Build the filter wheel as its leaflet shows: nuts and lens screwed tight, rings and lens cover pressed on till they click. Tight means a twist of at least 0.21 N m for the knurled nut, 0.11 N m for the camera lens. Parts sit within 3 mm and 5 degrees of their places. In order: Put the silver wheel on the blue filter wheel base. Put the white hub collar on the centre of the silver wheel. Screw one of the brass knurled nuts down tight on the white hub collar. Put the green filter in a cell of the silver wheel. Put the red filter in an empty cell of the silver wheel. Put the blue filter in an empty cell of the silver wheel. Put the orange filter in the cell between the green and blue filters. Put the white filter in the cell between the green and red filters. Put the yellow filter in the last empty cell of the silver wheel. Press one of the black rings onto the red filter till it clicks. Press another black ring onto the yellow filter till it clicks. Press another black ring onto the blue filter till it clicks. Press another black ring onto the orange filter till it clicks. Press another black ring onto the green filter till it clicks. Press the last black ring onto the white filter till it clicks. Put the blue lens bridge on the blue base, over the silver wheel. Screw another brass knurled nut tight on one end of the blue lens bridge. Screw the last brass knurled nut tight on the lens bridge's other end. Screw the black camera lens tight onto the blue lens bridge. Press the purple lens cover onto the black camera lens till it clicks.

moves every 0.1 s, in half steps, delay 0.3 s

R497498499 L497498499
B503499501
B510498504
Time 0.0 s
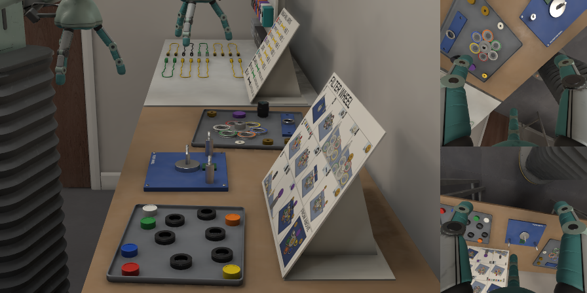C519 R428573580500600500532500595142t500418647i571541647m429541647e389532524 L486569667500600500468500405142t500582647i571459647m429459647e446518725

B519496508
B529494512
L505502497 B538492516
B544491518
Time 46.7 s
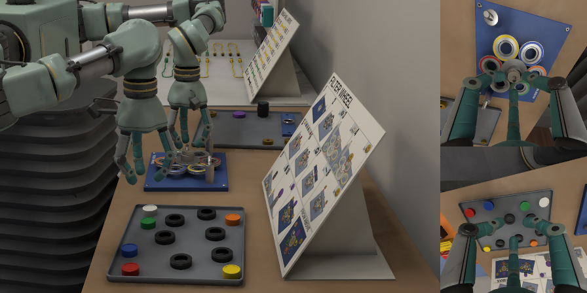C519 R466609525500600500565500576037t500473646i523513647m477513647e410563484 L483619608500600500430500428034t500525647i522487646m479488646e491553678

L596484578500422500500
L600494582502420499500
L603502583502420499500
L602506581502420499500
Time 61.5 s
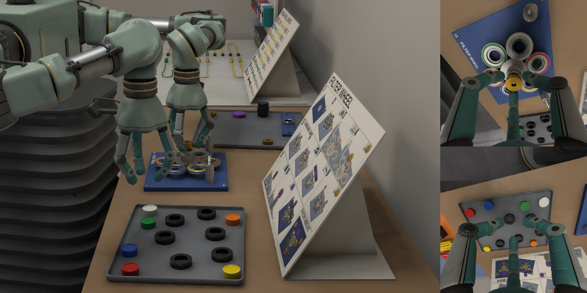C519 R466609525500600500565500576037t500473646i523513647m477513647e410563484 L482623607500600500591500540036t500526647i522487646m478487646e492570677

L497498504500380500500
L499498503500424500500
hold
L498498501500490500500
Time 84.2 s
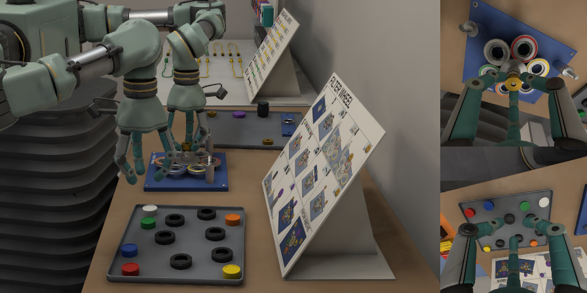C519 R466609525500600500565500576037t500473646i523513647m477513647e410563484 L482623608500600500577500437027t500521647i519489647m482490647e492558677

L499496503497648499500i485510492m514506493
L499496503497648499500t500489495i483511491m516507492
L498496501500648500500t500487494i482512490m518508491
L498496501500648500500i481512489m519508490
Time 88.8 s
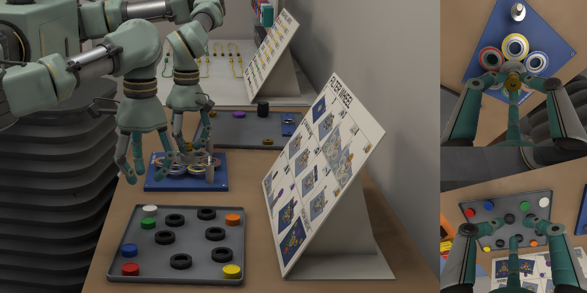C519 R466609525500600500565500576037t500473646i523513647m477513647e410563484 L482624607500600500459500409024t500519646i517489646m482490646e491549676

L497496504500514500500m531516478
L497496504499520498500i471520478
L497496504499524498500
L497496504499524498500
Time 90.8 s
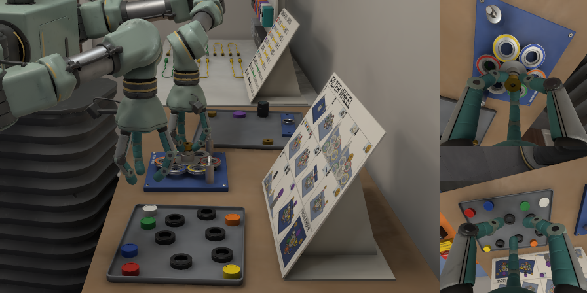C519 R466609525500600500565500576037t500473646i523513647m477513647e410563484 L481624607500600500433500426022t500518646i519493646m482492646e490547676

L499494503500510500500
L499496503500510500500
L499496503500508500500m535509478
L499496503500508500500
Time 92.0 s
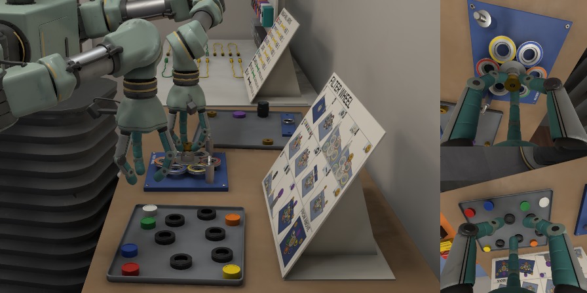C519 R466609525500600500565500576037t500473646i523513647m477513647e410563484 L481624607500600500423500436022t500517645i518490646m482492646e490546675

L501496502500510500500
L499496503500510500500
L499496503500514500500
L499496503500520500500
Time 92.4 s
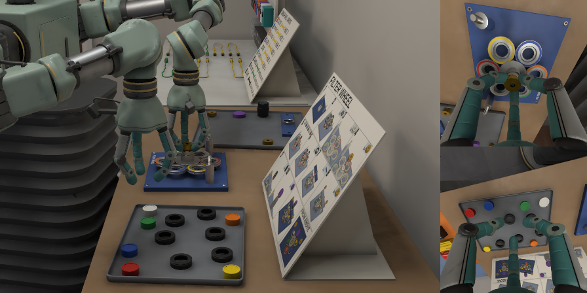C519 R466609525500600500565500576037t500473646i523513647m477513647e410563484 L481624607500600499420499440023t500518646i517491646m484487646e490546676

L499496503500520500500i470519477m533514477
L499496503499516498500
L499496503499512498500
L499496503499510498500
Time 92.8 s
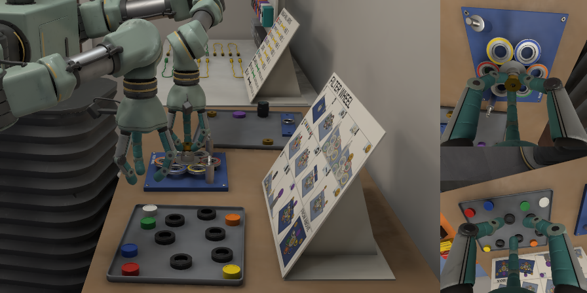C519 R466609525500600500565500576037t500473646i523513647m477513647e410563484 L481624607500600500416500446023t500518646i517490646m485487646e490546675

L499496503500510500500m532515477
L499496503500510500500
L499496503500510500500
L499496503500510500500
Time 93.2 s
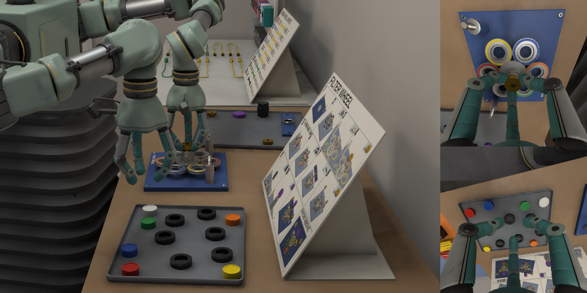C519 R466609525500600500565500576037t500473646i523513647m477513647e410563484 L481624607500600500413500451023t500518646i517490646m484487646e490545675

L499496503500510500500
L499496503500510500500
L499496503500510500500
L499496503500512500500
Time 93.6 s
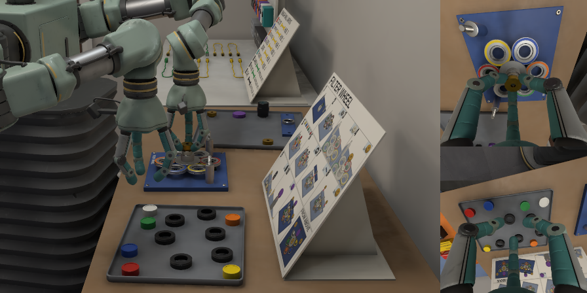C519 R466609525500600500565500576037t500473646i523513647m477513647e410563484 L481624607500600500411500455022t500518646i516489646m484488646e490545675

L499496503499516498500
L499496503499520498500
L499496503499524498500
L499496503500526500500
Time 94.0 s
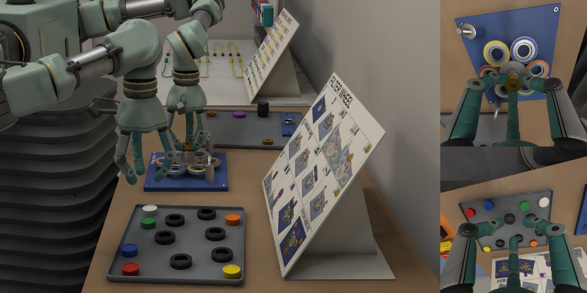C519 R466609525500600500565500576037t500473646i523513647m477513647e410563484 L481624607500600500408500461022t500518646i516489646m483489646e490545675

L499498503500498500500
hold
hold
hold
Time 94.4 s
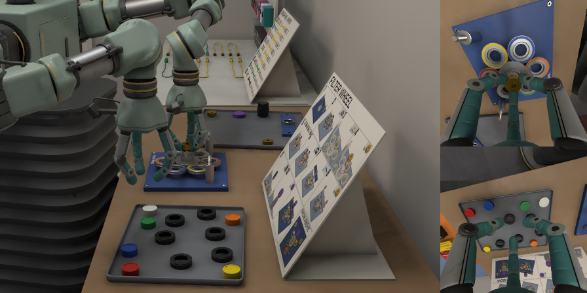C519 R466609525500600500565500576037t500473646i523513647m477513647e410563484 L481624607500600500405500467023t500518646i515488646m482490646e490544675

hold
R498506510 Lt500480489i475518482m530512481
R497516521 L499496503t500491496i489509494m514505494
R498534532 L499488503t500501500i501500500m500500501
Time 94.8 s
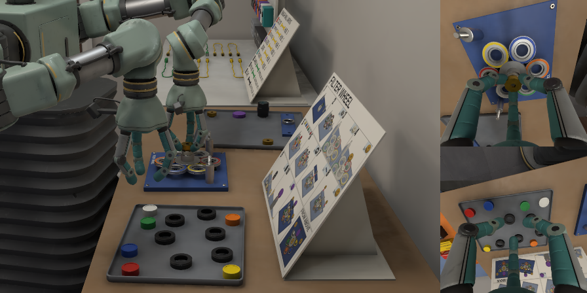C519 R466609525500600500565500576037t500473646i523513647m477513647e410563484 L481624607500600500407500464022t500518646i516489646m483489646e490545675

R497550539 L500476504500500500500t500502500i502499500m499499500
R497562539 L503464512500488500500t500502500i502499500m498498500
R495566536 L513456522500474500500t500503499i503498499m497498499
R495560527 L530462548500446500500
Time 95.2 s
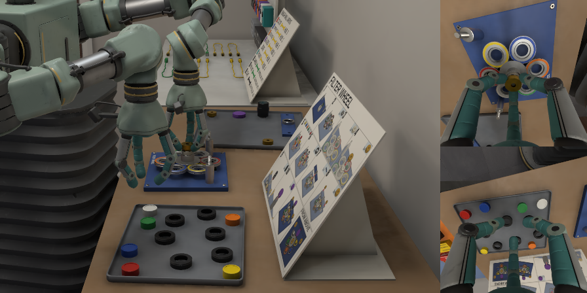C519 R466615529500600500565500576037t500473646i523513647m477513647e412566484 L482622608500600500407500464028t500521647i518488646m481488647e490544675

R497548517 L548472570500422500500t500504500i503499500
R498528510 L564484591500398500500i503500501
L575492604500384500500m499500500
L579496613500376500500t500502501
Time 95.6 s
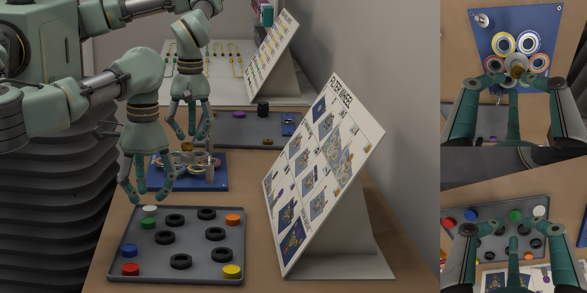C519 R465625533500600500565500576037t500473646i523513647m477513647e414572486 L487616615500600500423500437034t500524646i520486646m478487646e489541682

L580498614500374500500
L581500616500372500500i501500500
L582502613500372500500
L583504615500372500500
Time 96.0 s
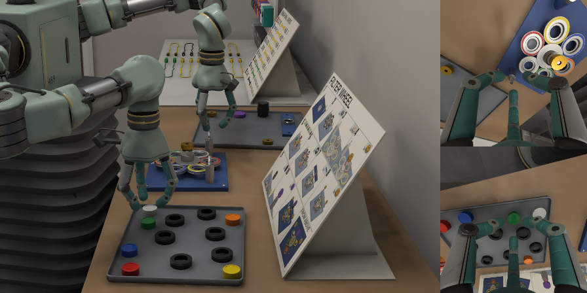C519 R466626534500600500565500576037t500473646i523513647m477513647e414573486 L499616630500600500473500404036t500526647i522487646m478487646e487543699

L582506613502372499500
L580508614502372499500
L580510614502372499500
L580510614500372500500
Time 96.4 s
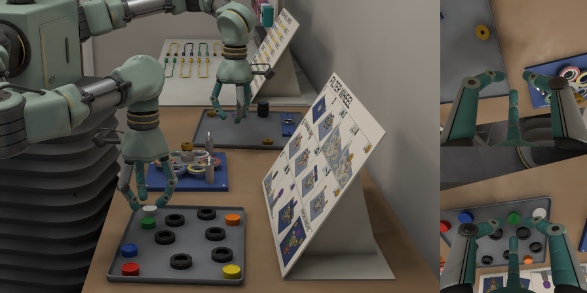C519 R465626534500600500565500576037t500473646i523513647m477513647e414573486 L514617649500600499545500411037t500527647i523487646m478487646e483547712

L582510613500372500500
L582512613500372500500
L581514612502372499500
L579518613502374499500
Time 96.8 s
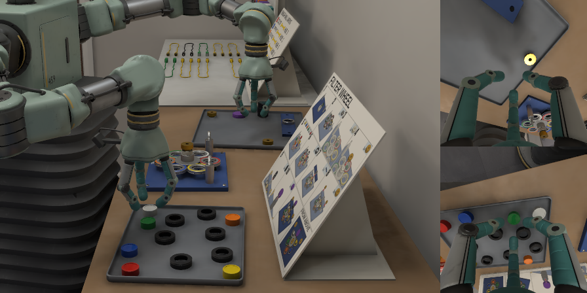C519 R465626534500600500565500576037t500473646i523513647m477513647e414573486 L530619670500600499596500473037t500527647i523487646m478487646e480551719

L578518609502376499500
L572522601502384499500
L563522587502396499500
L546526567502418499500
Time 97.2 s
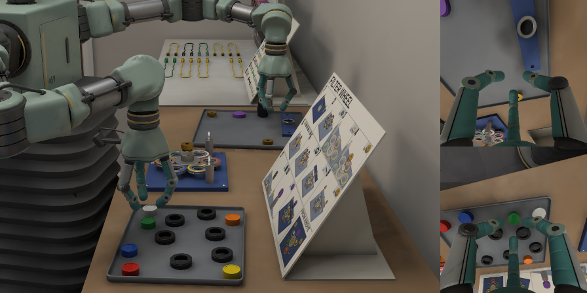C519 R466626534500600500565500576037t500473646i523513647m477513647e414573486 L544622688500600499590501544037t500527647i523487646m478487646e480556720

L532524547501440497500
L517516525501464497500
hold
L499500503
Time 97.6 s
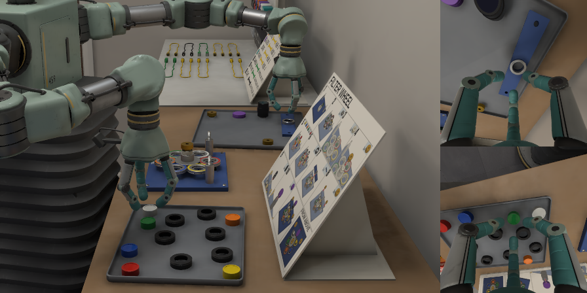C519 R466626534500600500565500576037t500473646i523513647m477513647e414573486 L552626698499600500563501578037t500527647i523487646m478487646e483560716

hold
hold
hold
hold
hold
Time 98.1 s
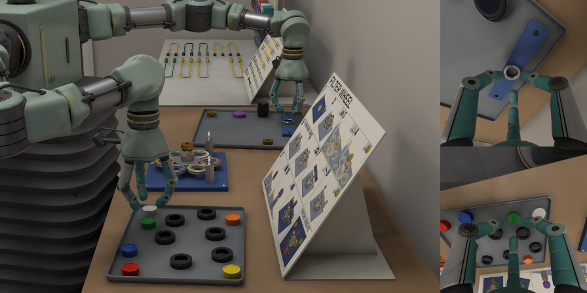C519 R466626534500600500565500576037t500473646i523513647m477513647e414573486 L553627699500600500557500582037t500527647i523487646m478487646e483561715

L495496498
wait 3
R500516500
R500534500
R500544500
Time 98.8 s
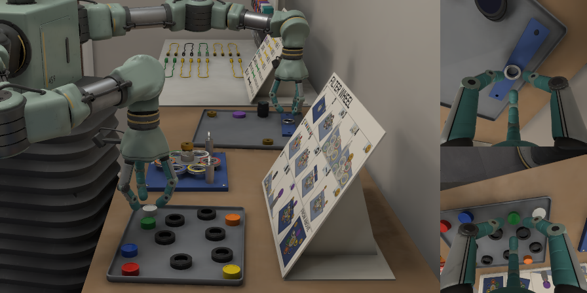C519 R466626534500600500565500576037t500473646i523513647m477513647e414573486 L553627699500600500557500582037t500527647i523487646m478487646e483561715

R498542501
R498534501
R498526501
R498518501
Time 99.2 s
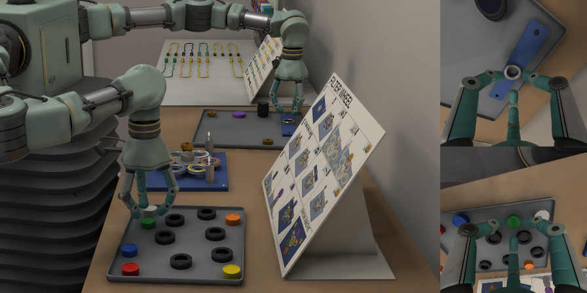C519 R466632534500600500565500576037t500473646i523513647m477513647e414576486 L553627699500600500557500582037t500527647i523487646m478487646e483561715

R498512501
hold
R497502499
hold
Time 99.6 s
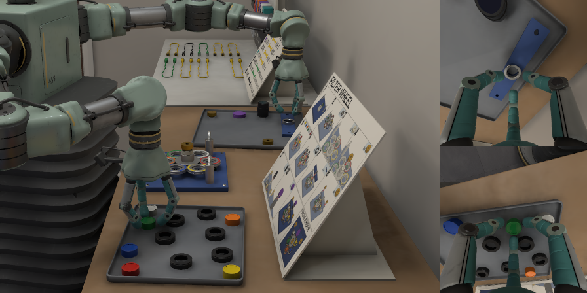C519 R466636534500600500565500576037t500473646i523513647m477513647e414578486 L553627699500600500557500582037t500527647i523487646m478487646e483561715

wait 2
R498498501t500504500i496498500m504498500
Rt500505500
Ri496497500m504497500
Rt500505500i496497500m504497500
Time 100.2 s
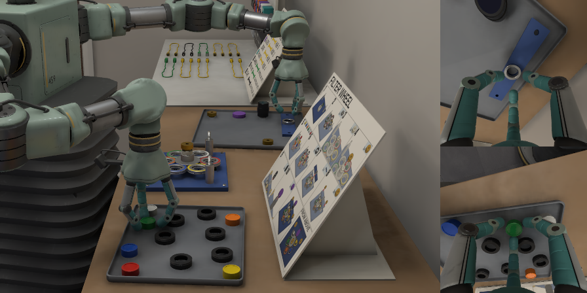C519 R466637534500600500565500576034t500475646i522513647m478513647e414578486 L553627699500600500557500582037t500527647i523487646m478487646e483561715

Rt500505500i496497500m504497500
Rt500501499i498499499m502499499
Rt500504498i494497497m506497497
Rt500508496i489494494m511494494
Rt500510496i487493494m513493494
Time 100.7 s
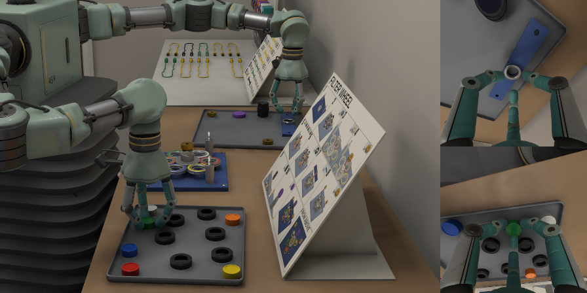C519 R466637534500600500565500576027t500479647i519511647m481511647e414578486 L553627699500600500557500582037t500527647i523487646m478487646e483561715

Ri488493494m512493494
R498496501
R498488501
R496478502
R495468512500498500500
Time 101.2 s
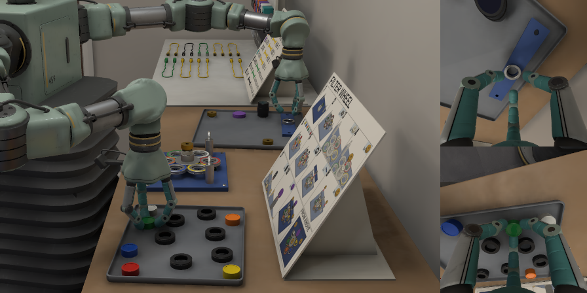C519 R466637534500600500565500576025t500480646i518510646m482510646e414578486 L553627699500600500557500582037t500527647i523487646m478487646e483561715

R493464528500494500500
R489470554500488500500
R486480580500482500500
R481488603500478500500
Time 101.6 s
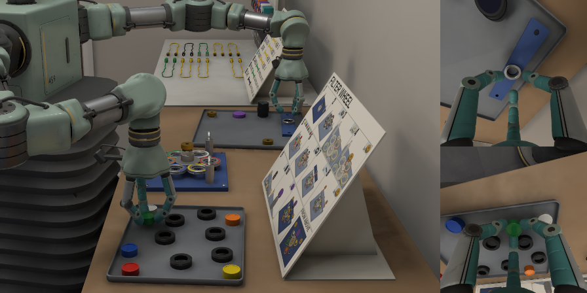C519 R465632536500600500564500577025t500480646i518510646m482510646e415576486 L553627699500600500557500582037t500527647i523487646m478487646e483561715

R480494614500476500500
R479496621500474500500
R478498624500474500500
R481498625501474502500e599508580
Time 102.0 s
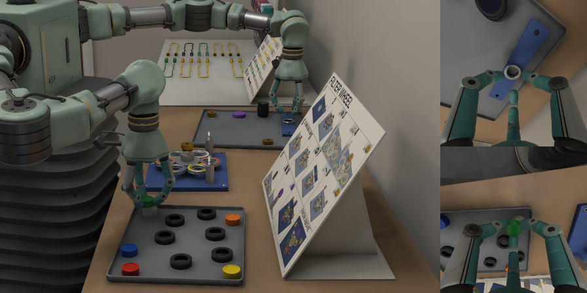C519 R463631553500600500554500584025t500480646i518510646m482510646e425577492 L553627699500600500557500582037t500527647i523487646m478487646e483561715

R483498624501474502500e598508592
R485494625500474500500
R487490624500472500500
R494482623502474499500
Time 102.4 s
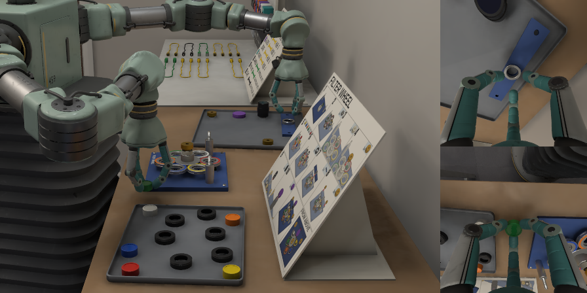C519 R461631571500600500543500590025t500480646i518510646m482510646e442579504 L553627699500600500557500582037t500527647i523487646m478487646e483561715

R499478621503474501500
R508478621502474499500
R516484619500474500500
R529488613500478500500
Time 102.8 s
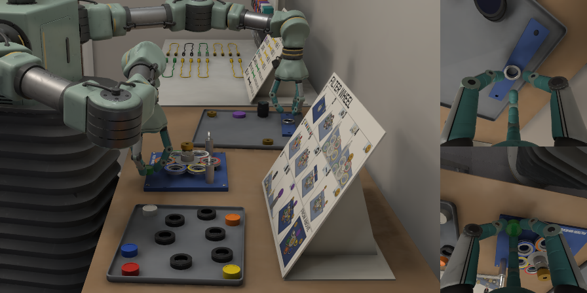C519 R460629592500600500528500596025t500480646i518510646m482510646e457579523 L553627699500600500557500582037t500527647i523487646m478487646e483561715

R540488601500484500500
R550484580
R552482557502496499500 L496496497
R546484535
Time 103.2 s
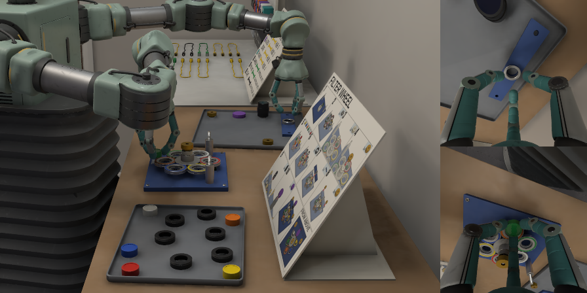C519 R466626613499600499515501599025t500480646i518510646m482510646e466577542 L553628700500600500557500582037t500527647i523487646m478487646e483561715

R536488520
R522494509
R511496504
hold
